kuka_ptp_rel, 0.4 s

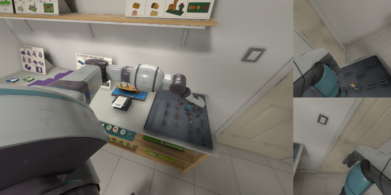R joints 109 56 -51 119 -108 102 -127, 649 -247 496, 0 0 -100, 100 0 0, 119, tips 21 -14 152, 30 130 154, 6 130 155. L joints 88 60 -78 117 66 -45 14, 653 142 121, 4 -8 -100, -68 73 -9, 14, tips 21 -34 153, 23 -83 155, 9 -54 93. Torso joints 474. Base. Head 48 44. Camera 175 60 639, 49 53 -69, 74 -68 0

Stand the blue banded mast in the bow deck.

R: PTP_REL {A1 -0.04, A2 0.02, A3 -0.01, A4 -0.07, A5 -0.02, A6 -0.06, A7 -0.07}
L: PTP_REL {A1 -0.37, A2 -1.50, A3 0.03, A4 -0.76, A5 -0.59, A6 -0.10, A7 0.18}
